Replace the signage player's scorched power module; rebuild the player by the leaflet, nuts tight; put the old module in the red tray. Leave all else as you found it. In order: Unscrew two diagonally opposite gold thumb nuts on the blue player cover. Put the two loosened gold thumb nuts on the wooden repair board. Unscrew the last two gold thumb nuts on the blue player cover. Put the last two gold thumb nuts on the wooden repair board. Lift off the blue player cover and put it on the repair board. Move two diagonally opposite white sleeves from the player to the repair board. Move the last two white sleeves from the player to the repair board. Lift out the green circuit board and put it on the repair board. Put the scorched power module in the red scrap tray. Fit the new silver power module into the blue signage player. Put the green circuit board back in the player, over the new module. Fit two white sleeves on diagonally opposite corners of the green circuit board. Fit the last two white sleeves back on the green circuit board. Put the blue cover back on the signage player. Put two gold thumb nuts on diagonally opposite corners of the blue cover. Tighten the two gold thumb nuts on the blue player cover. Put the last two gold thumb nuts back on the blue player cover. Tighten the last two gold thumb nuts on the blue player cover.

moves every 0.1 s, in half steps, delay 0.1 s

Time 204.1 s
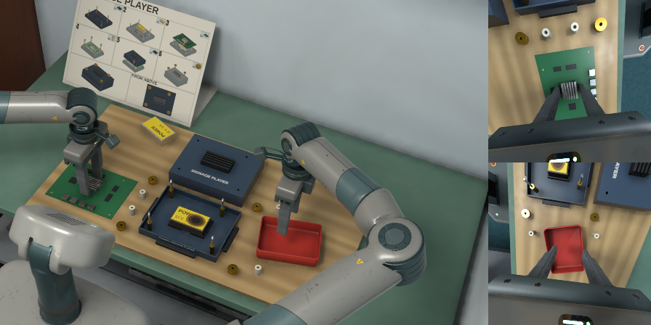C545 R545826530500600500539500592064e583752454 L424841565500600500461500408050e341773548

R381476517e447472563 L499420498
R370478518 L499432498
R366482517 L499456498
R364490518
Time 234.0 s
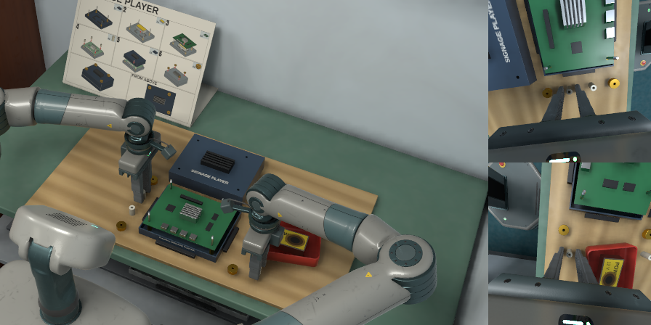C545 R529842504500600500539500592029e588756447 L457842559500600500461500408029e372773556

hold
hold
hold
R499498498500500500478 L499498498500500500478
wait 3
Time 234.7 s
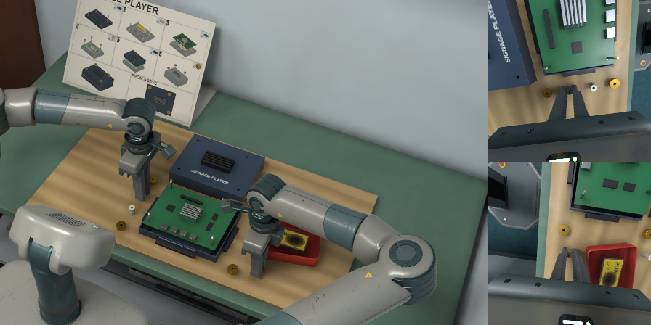C545 R529842504500600500539500592014e588756447 L457842559500600500461500408014e372773556

R499496498 L499494498
R499490498 L499490498
R490476502 L502476499
R476460510 L511462500
R452444521 L524444500
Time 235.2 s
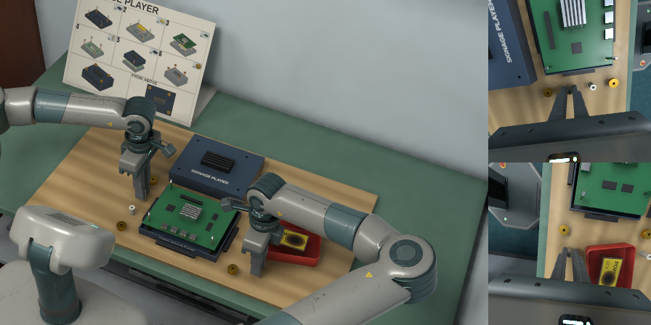C545 R528840504500600500539500592014e588756446 L457840559500600500461500408014e372773556

R425430533e450450561 L540430502
R407426541e436442574 L554422503
R396428548 L563420505
R399440544 L563434503
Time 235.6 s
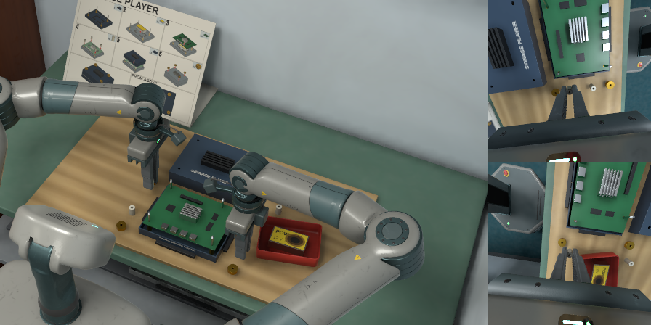C545 R517830510500600499539500592014e582749454 L463830559500600499461499408014e377767556

R412454539 L558454503502502499500
R435472526 L542476501
R461486515
hold
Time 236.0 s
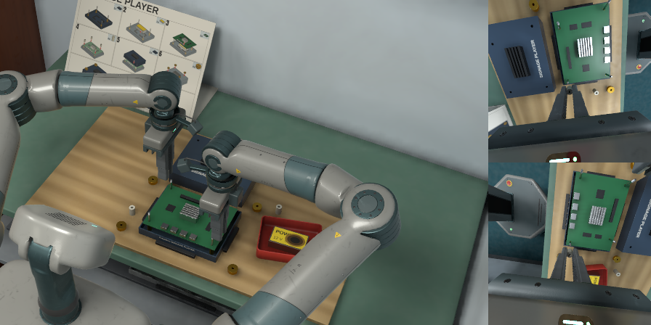C545 R504823516501600499539500592014e572742465 L472823560500600500461500408014e387763556

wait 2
R499498498
hold
R503496497
R508494494
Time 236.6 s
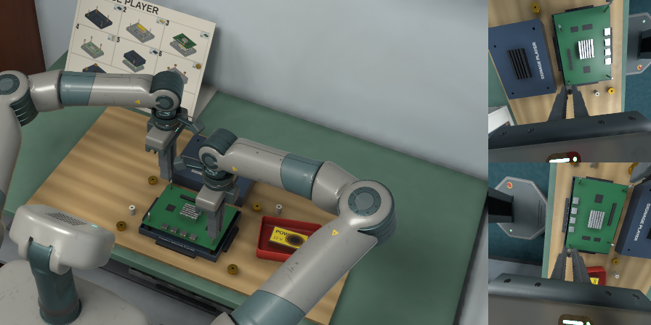C545 R503823516500600500539500592014e570742466 L473823560500600500461500408014e388762556

R510494493
hold
hold
hold
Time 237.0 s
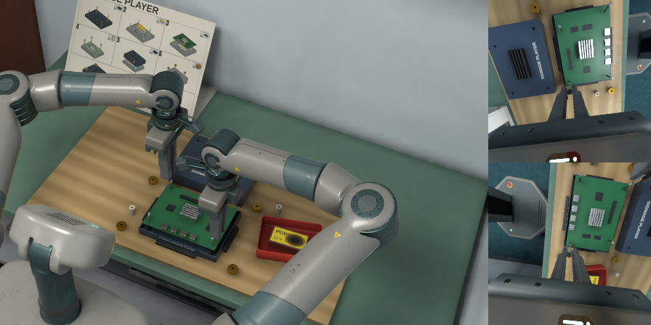C545 R504822516500600500539500592014e571742465 L473823560500600500461500408014e388762556

hold
R497500499 L501498497
R492500501 L503500497
R488502503 L507500495
R486502504 L507502497
R486504504 L509502496
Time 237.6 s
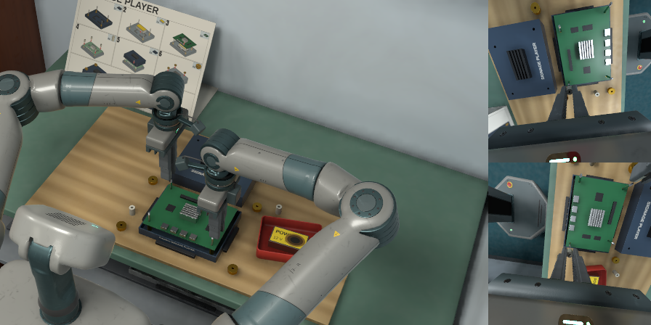C545 R504823516500600500539500592014e571742466 L473823560500600500461500408014e389763556

R486504504 L508502494
R490506502 L507504495
R494508501 L503506497
R497510499 L499510498
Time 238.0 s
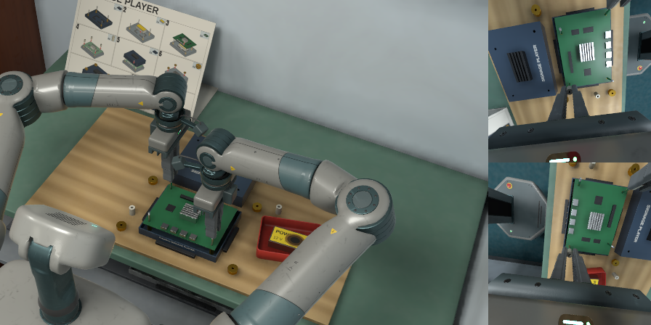C545 R502823517500600500539500592014e569742468 L475823560500600500461500408014e390763556

R499512498 L499512498
R499514498 L499512498
R499514498 L499514498
R499514498 L499514498
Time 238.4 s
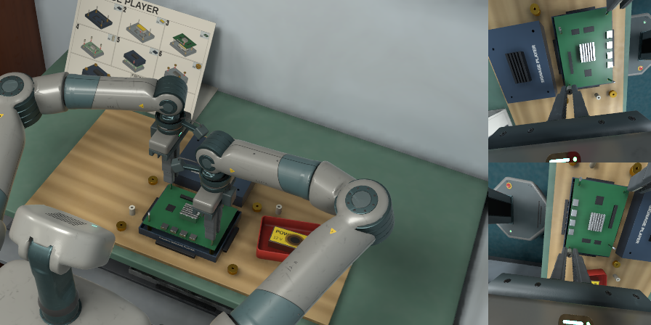C545 R501826517500600500539500592014e569744468 L475825560500600500461500408014e390764556

R499514498 L497514499
R499514498e500506504 L499514498
R499514498 L499514498
R499514498 L499514498
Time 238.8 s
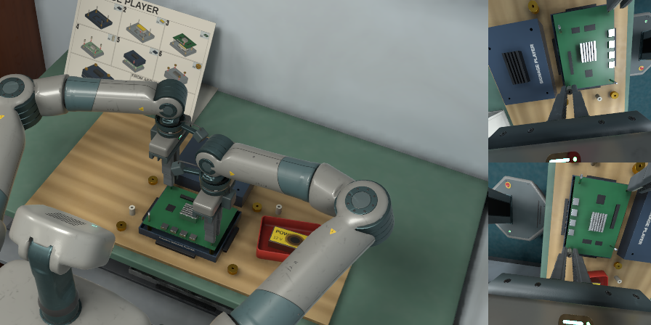C545 R501828517500600500539500592014e569745469 L475828560500600500461500408014e390765556

R499514498 L499512498
R499514498 L499514498
R499514498 L499514498
R499514498 L499514498
